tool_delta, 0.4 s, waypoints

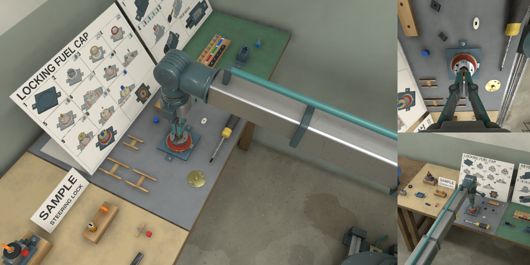R -54 748 550, 1 100 1, 90 0 -44, 3. Base. Camera 828, 1 81 58, 100 -1 0

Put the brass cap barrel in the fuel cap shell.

R499501526500504501497
